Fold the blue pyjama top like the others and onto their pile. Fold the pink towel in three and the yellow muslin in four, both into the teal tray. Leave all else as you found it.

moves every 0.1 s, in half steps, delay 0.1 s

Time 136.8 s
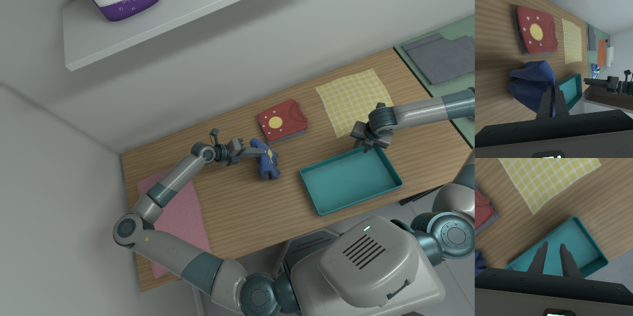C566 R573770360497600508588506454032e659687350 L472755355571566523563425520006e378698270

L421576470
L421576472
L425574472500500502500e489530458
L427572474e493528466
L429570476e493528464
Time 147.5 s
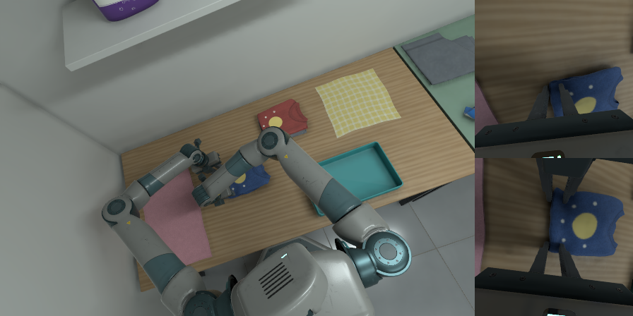C566 R431800325516596523593477528022e493704342 L421801354523597502593477530022e360704288

R510498502500500500494 L510498500500500500495
R510498502 L510498502
R510498502500500502495 L510498502500500500494
R510498502 L510498502
R510498502500500500494 L510498500500500502494
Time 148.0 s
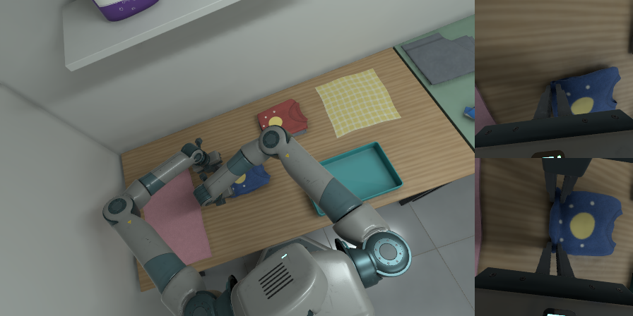C566 R433800326516596523594478528012e494703343 L422800355524597502593477530012e361704289

R512496502500500500494 L510498502500500502494
R512498502 L512500502
hold
R508500500
hold
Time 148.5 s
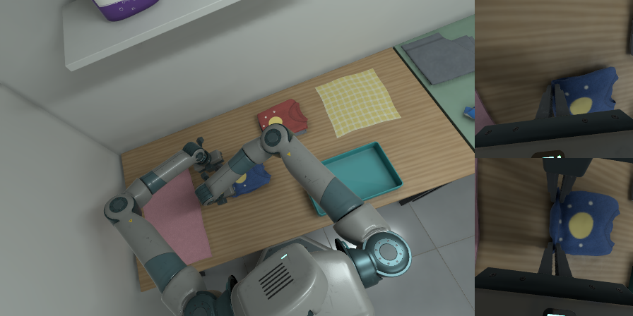C566 R434800326516596523594478528007e495703344 L423800355523597502593478530008e362703290

hold
hold
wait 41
R508470500 L508472500
R512442500 L514442502
R518418501 L520416505
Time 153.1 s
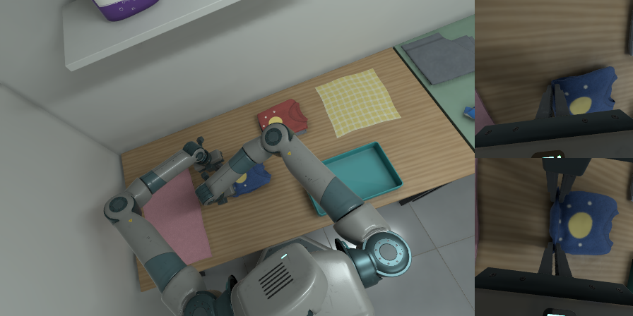C566 R435796327516596523593478528006e496700345 L424797356523597501593478530007e362702290

R524408501 L524404507e504448508
R528404503 L526402507
R530404505 L530402511
R532404509502500498500 L534402513502500498500
R536402511504500496500 L538400515504500496500
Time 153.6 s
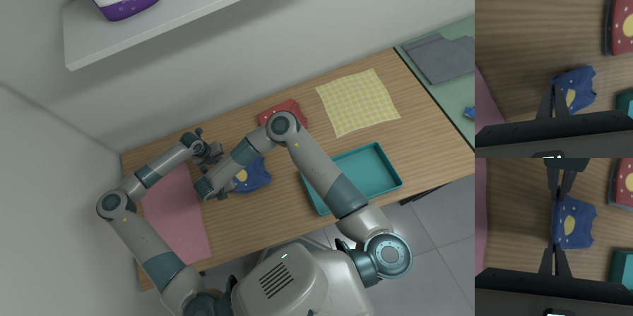C566 R440778328516596523594478528006e502688348 L429778358523597502593477530007e363691291

R542398515506500494500 L542396517504500496500e514452510
R546396517506500494500 L547394519504500494500e520448515
R551394521506502494500 L551394523504500494500
R555396526504502494500 L557396526506498494500
R557400528504500494500 L559402530
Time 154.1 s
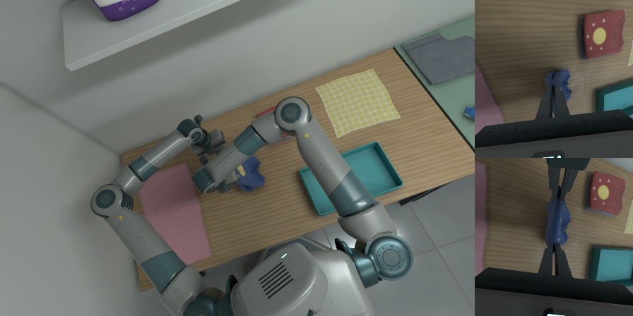C566 R449758332519594527593474527006e510673350 L438758362526596505592473529007e366681294

R559408530506500494500 L561408532506498496500
R561418532506500494500 L563418534506500496500
R563428536506500494500 L563426538506500494500
R563438544506502492500 L565438546506500492500e547478535
R564444556506502490500 L564446558506500490500
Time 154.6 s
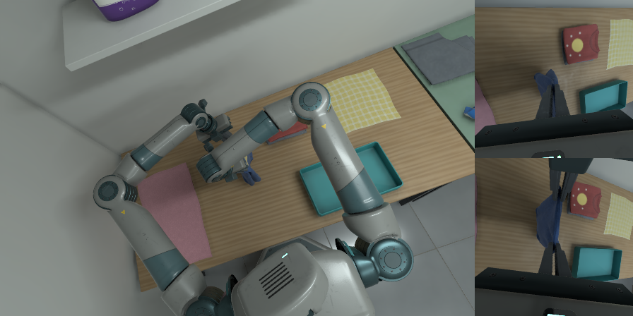C566 R460742339522593530592470526006e521662352 L450742369529595509591469529007e374674299

R564452572506502488500e556454502 L564452574508500490500
R564456588506502488500e558444496 L566456588508500488500
R563460600508502488500e558450496 L565460600508498488500
R561464606508500488500 L563466606508498488500
R559472606508500488500 L561474606508498488500
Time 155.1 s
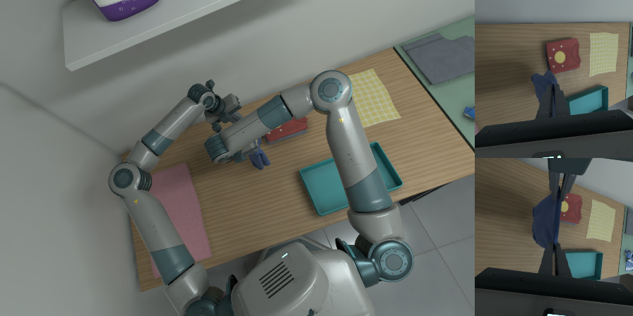C566 R472734356529589534589462523006e533653352 L462733387537592513588461528007e388674309

R557480604508500488500 L557480604508500488500
R553486596508502488500 L553488596510500490500
R550492587508502490500 L550494587510498490500
R546496581508500490500 L546496581510498490500
R544496577510500490500 L544498577510498488500
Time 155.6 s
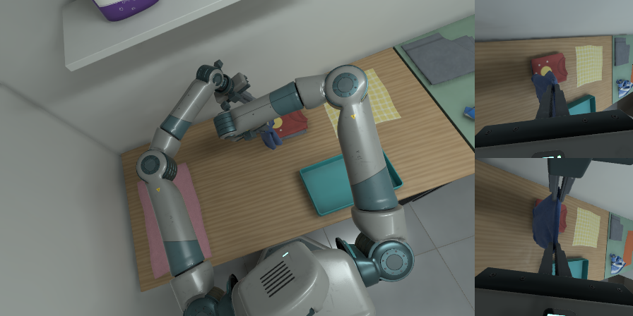C566 R483731375536585538587455521006e541653353 L473731406543589517585454526007e405679318

R540498573510500488500 L542498573510498488500
R538498567510500488500 L536498567510498490500
R527498547 L525498547508498492500
L513498524
hold
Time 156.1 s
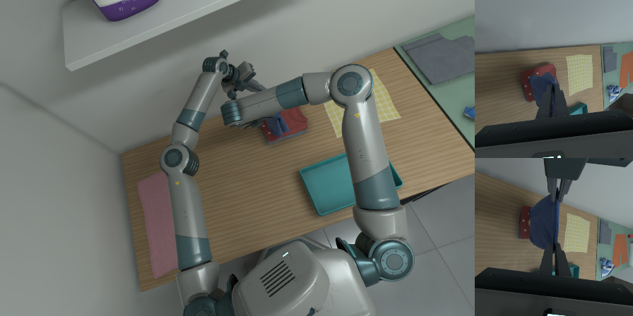C566 R490731388541581542584448519006e544655354 L480731418548585521582447524007e419683323

R500496500
hold
hold
hold
hold
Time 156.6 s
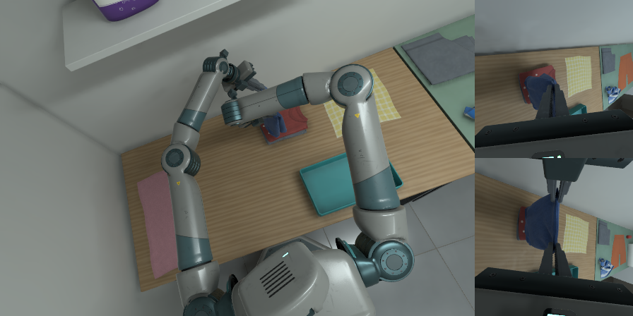C566 R490731388541581542583448518006e544655354 L480731419549584522581447524007e419683323

R498498496
R496498494 L500498494
hold
hold
hold
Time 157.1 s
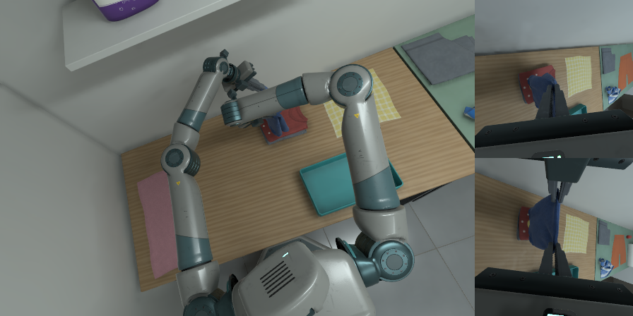C566 R489731388541581542583448518006e544655354 L480731419549584522581447524007e419683323

hold
hold
B501492500
B503478500
B506464500
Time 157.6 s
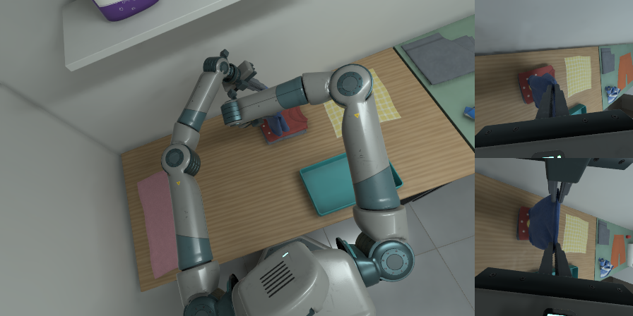C566 R491731389542580543583447518006e547655356 L482731420549584523581446524007e422683325

B507453499
B508447499
L504498498 B508448500
B507456500
B505468500
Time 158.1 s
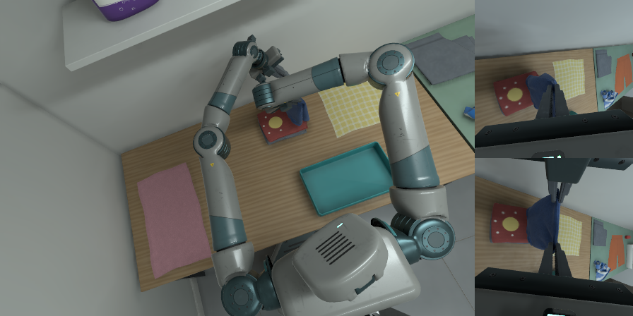C566 R518732402541581542584449518006e572655368 L509732433548585522582447524007e447683337

B502483500
hold
hold
hold
hold
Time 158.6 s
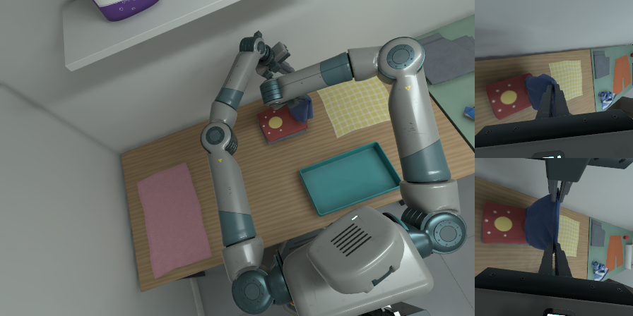C566 R520731403541581543583448518006e575654370 L510731434549584523581447524007e450683338

hold
hold
hold
hold
hold
